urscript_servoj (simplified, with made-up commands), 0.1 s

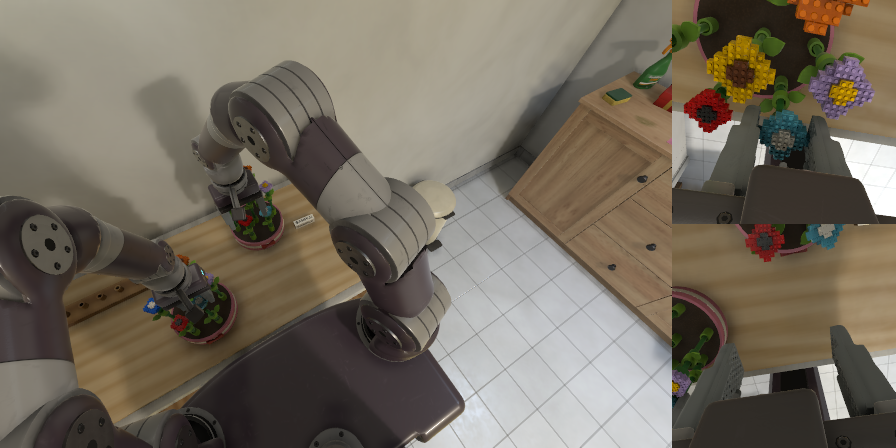R joints -19 24 24 89 0 43 19, 454 -54 269, 0 0 -100, 0 -100 0, 70. L joints -12 8 48 106 0 18 12, 347 128 191, 0 0 -100, 0 -100 0, 37. Torso joints 820. Base. Camera 1 -35 881, 45 -27 -85, -51 -86 0
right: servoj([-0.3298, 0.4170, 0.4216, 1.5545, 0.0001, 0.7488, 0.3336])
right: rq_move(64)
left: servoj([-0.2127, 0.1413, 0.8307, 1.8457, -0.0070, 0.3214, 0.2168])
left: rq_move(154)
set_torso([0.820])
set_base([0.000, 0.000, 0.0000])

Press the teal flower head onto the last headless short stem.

left: servoj([-0.2111, 0.1425, 0.8291, 1.8438, -0.0070, 0.3241, 0.2155])
left: rq_move(180)
set_base([0.000, 0.000, 0.0001])
